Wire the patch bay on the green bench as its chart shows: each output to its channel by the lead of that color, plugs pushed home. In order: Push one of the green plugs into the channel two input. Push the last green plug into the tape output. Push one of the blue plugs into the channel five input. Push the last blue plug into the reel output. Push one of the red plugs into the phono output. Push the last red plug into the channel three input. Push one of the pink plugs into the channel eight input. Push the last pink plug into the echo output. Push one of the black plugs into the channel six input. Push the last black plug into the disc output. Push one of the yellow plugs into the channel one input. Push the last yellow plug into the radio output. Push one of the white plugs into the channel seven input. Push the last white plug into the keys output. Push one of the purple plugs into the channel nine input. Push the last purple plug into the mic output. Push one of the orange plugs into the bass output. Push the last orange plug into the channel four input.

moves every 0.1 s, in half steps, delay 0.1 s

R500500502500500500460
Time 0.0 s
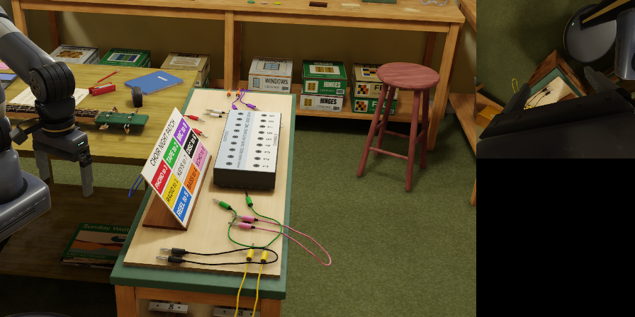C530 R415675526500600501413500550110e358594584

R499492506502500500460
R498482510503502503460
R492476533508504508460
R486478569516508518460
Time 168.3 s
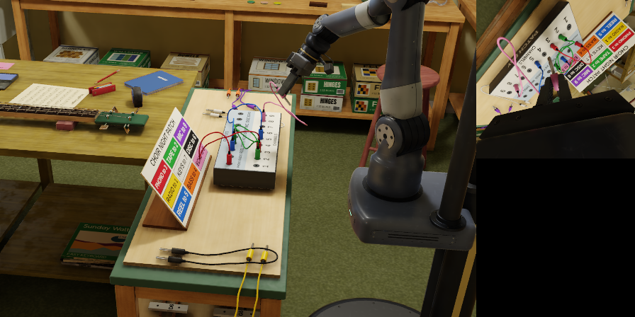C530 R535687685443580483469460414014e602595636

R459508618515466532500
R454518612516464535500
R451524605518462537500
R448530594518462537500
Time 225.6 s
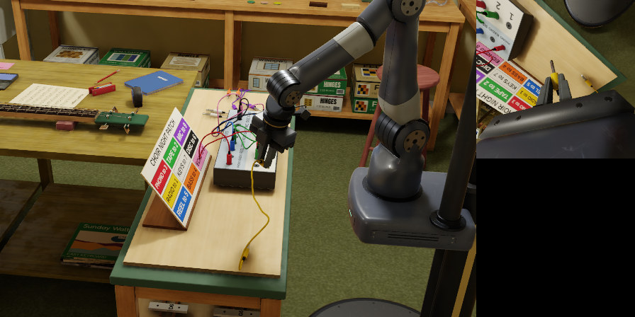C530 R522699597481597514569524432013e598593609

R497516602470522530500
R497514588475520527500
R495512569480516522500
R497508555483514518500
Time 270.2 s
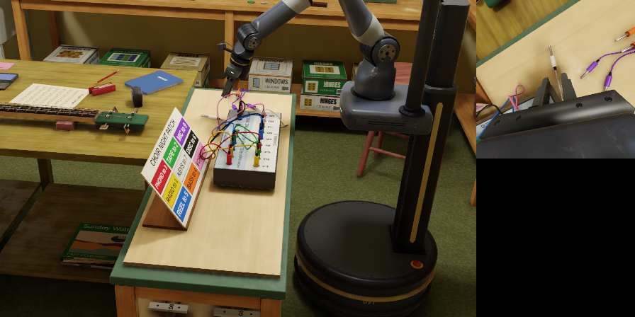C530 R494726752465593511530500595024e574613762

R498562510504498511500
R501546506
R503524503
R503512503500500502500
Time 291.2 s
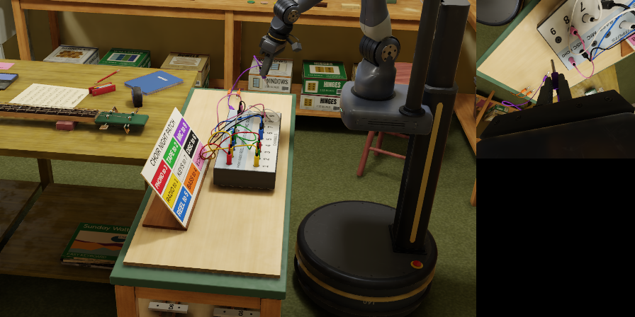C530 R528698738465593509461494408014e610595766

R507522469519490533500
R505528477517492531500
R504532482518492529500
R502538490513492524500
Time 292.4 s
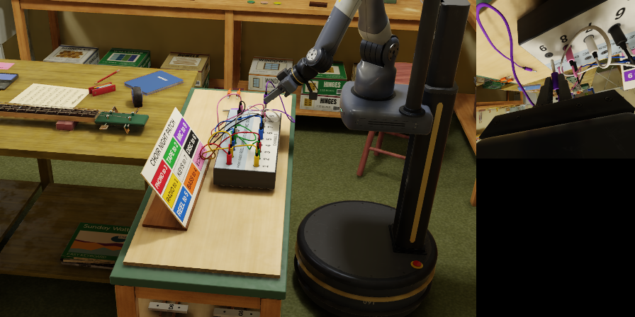C530 R529715729432570521473502404014e601602749

hold
hold
hold
hold
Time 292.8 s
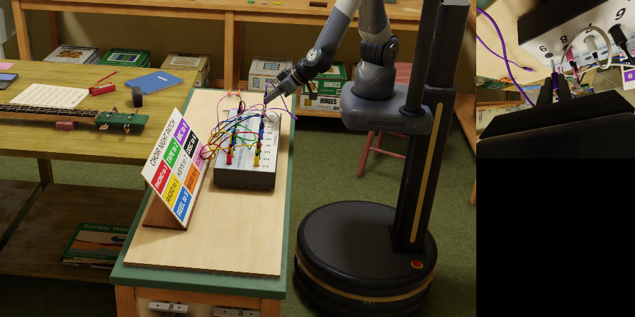C530 R529715729432570521473502404014e601602749

R499498504
hold
hold
hold
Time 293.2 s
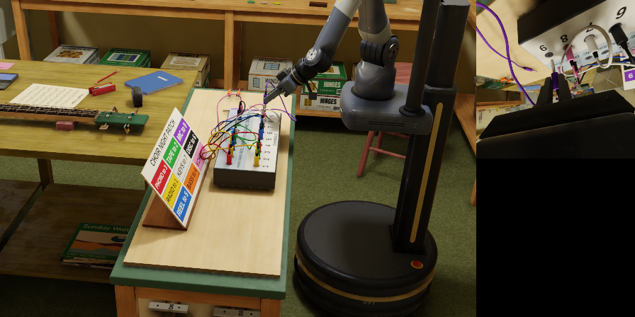C530 R529715729432570521473502404014e601602749

hold
hold
hold
R501500502
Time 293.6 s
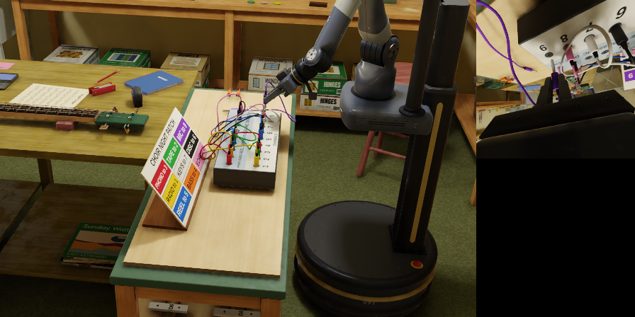C530 R529715729432570521473502404014e601602749

R501504506500500502500
R498510510
R498512510500500502500
R498512508
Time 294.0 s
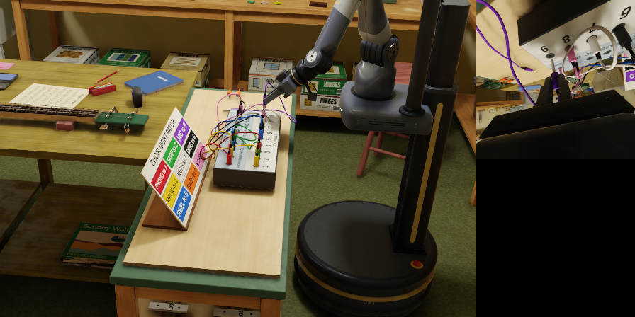C530 R529716730431570521473501404014e600602748

R501510504
R501508502
R501506502
R500506502
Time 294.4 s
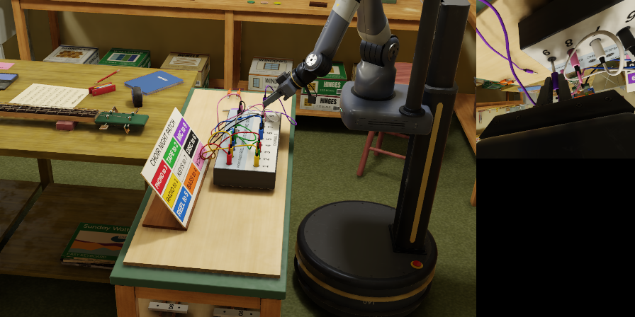C530 R529719731431569521473501404014e598603747

R500508502
R501508502
R501506502
hold
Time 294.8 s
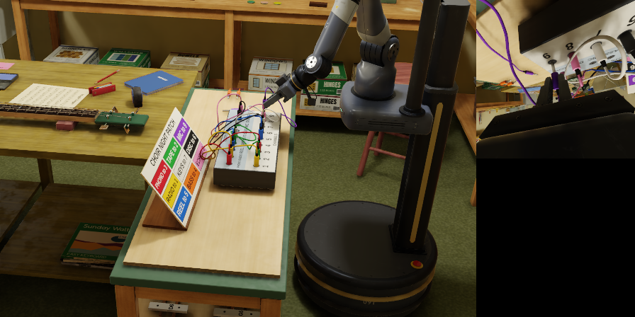C530 R529720731431569520473501404014e597604746

hold
hold
hold
R501506502
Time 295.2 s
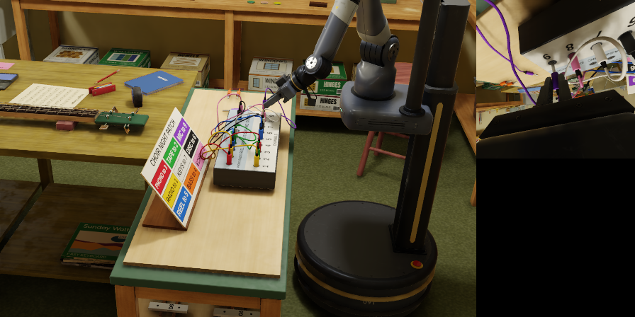C530 R529720731431569520473501404014e597604746

R501514502
R501518502
R501520504
R501524504
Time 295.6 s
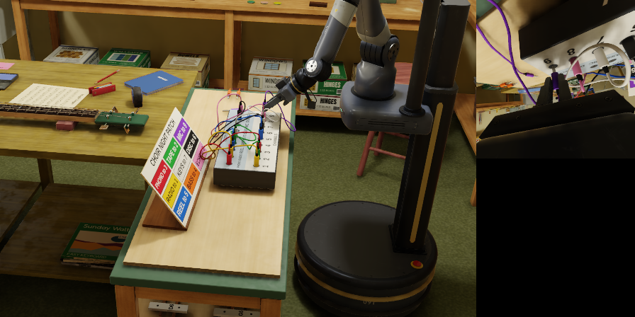C530 R529723731430569521473501404014e595606744

R501524504
R501526504
R501528504
R501526504
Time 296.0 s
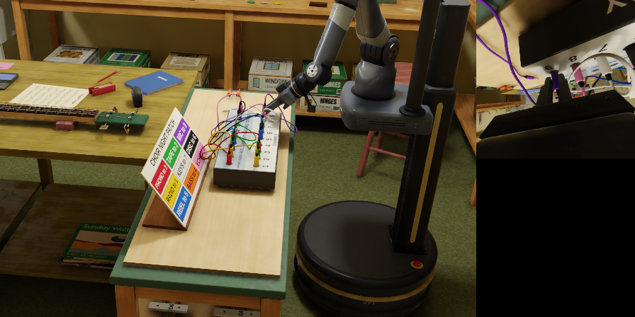C530 R529727731430568520473501404014e593608741

R501522504501502496500
hold
hold
hold
R501516504
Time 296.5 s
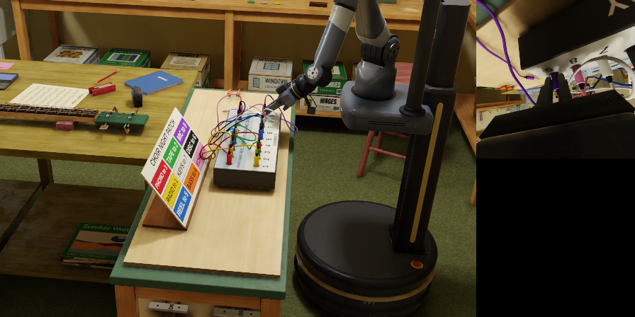C530 R529727731429567521472501404013e592609741

R501510504
R501504504
R501498504
hold
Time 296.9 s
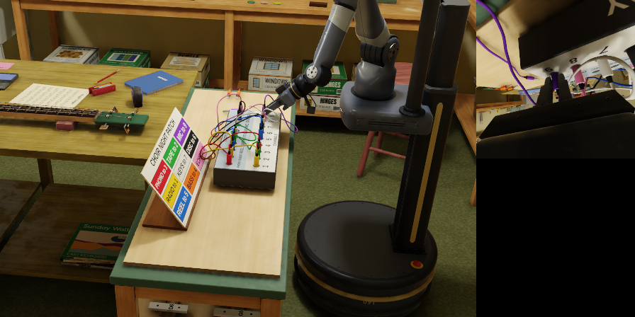C530 R528727731430568521472501404013e593608741

R501496504500500498500
hold
hold
R501498504500500500510
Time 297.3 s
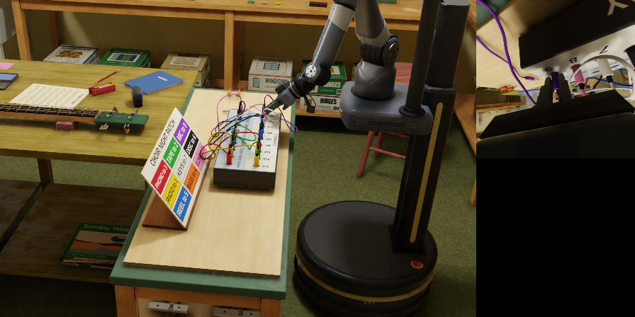C530 R528727731431569521473501404013e593608742

R501500504
hold
R502500500
hold
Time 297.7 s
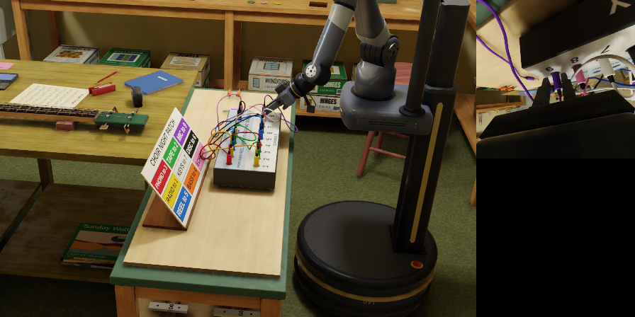C530 R528727731431569521473501404023e593608742

hold
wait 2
R508490500
R519478496
R535456492
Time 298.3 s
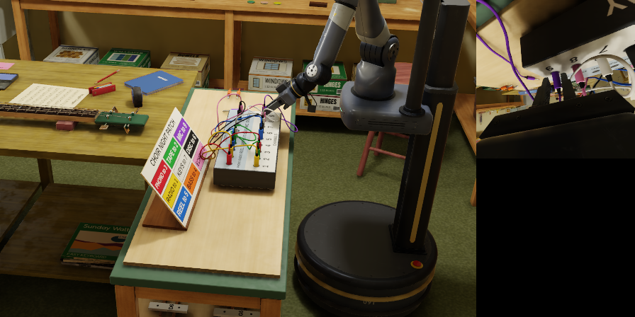C530 R530725731431569521472501404023e594608742

R550438487502500500500
R561422485504496499500
R562416488511490498500
R551430502524480493500
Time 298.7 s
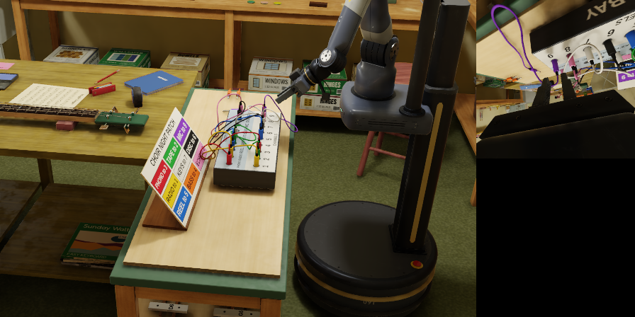C530 R541711727431569521475504403023e607600749

R537450511535468490500
R525468518540462489500
R520474521544460488500
R515480522544462488500
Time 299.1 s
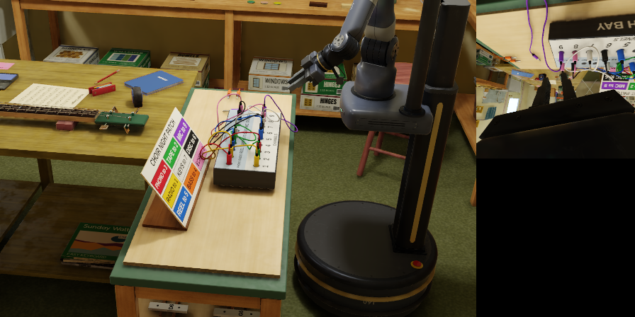C530 R549700730431568522503534406023e619594761

R511484523544460488500
R508488527542460489500
R504488528542460489500
R499490529544462488500
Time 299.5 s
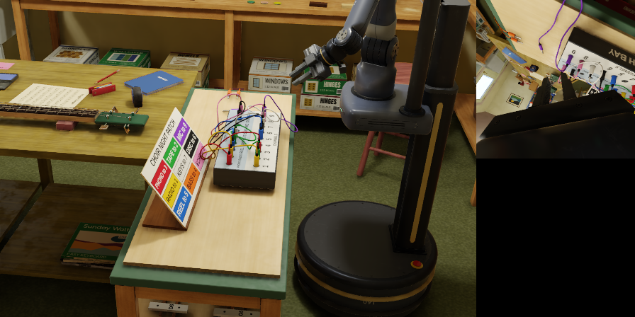C530 R551697735430567523533560427023e623593766

R496492528544462488500
R493496531542460489500
R490498533542460489500
R486500534542462487500
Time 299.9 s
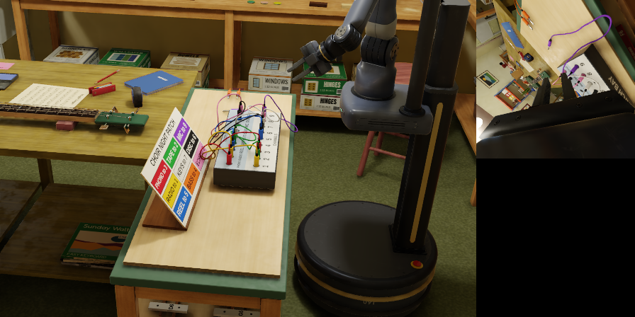C530 R549696742429566523556574462023e625592770

R482504535542462487500
R478508534542462489500
R473512535543460490500
R471518534544460488500
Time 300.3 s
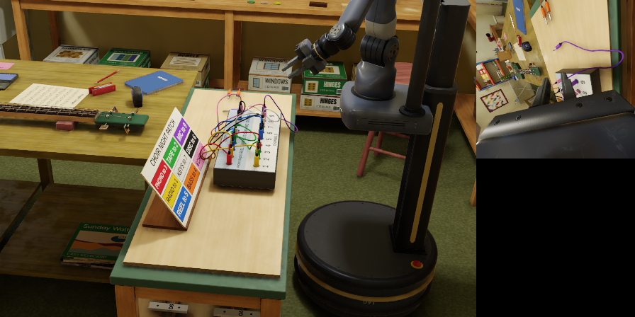C530 R544698749428565523568573505023e623592770

R470524534542460487500
R466530533542460489500
R464536533542462489500
R462542530542462489500
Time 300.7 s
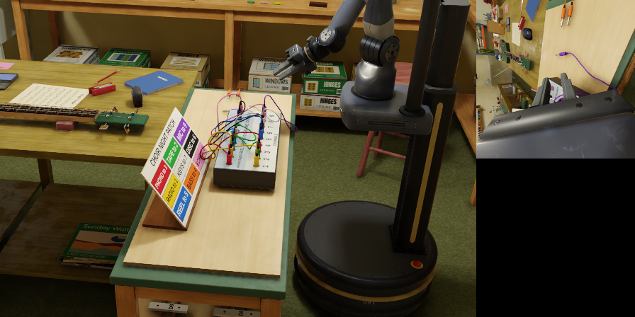C530 R537705756427564523566559547023e615594767

R458546529542460487511
R458550529542462489500
R456558529542462489500
R452564528542462489500
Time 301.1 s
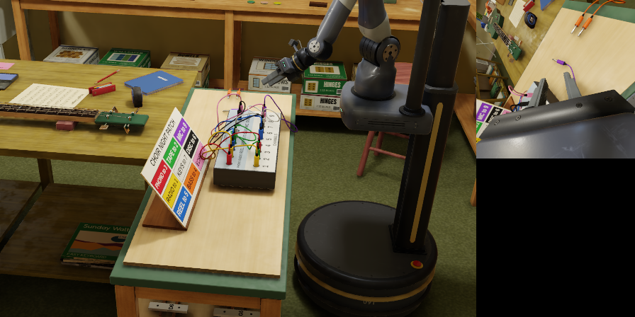C530 R527716762426564521551533579034e598599762

R450566527540462489500
R451566524535466490500
R456562521528472492500
R464552514520480494500
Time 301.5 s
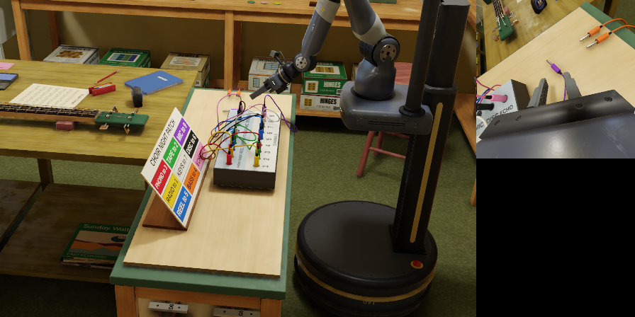C530 R517731767426564520531506595034e578610761

R473536508511490496500
R486518505504496499500
R495508503
R500502502
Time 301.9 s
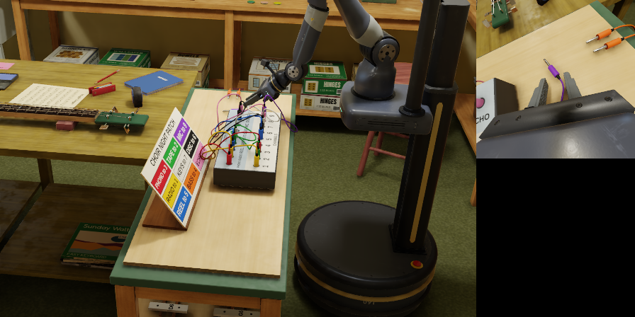C530 R512736768426564520526500597034e572615761

hold
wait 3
R491500502
R481502504
R470508505
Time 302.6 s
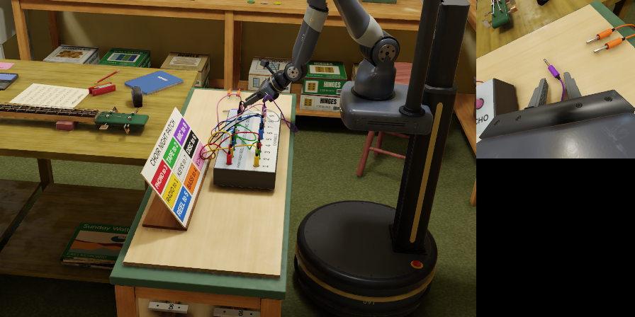C530 R511736768426564520526500597034e571616762

R464516506
R466522504
R477524503
R489522502
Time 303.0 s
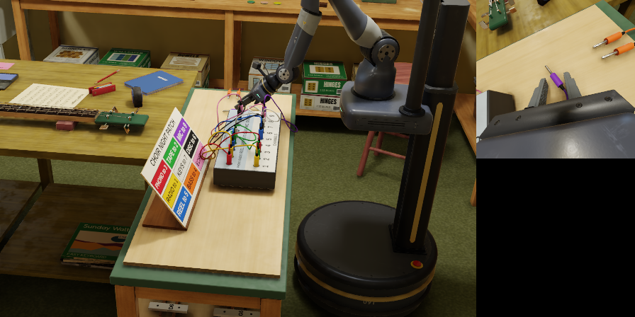C530 R504741769426565520526500597034e565621762

R498516501
R500508502
R501504502
hold
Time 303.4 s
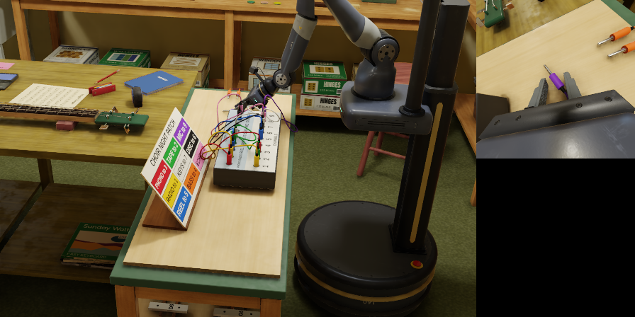C530 R503744769426564520526500597034e563623762

hold
R502498500500500500465
hold
hold
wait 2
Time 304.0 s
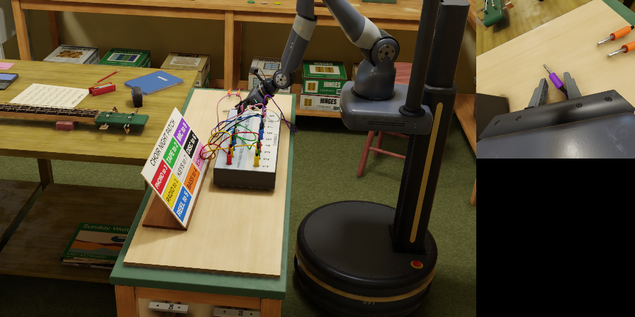C530 R503744769426564520526500597034e563623762

hold
hold
hold
hold
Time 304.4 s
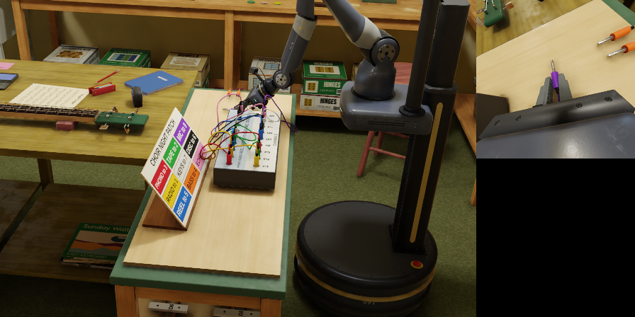C530 R503744769426564520526500597013e563623762

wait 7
R502486500
R502470500
R501444494
R501422486
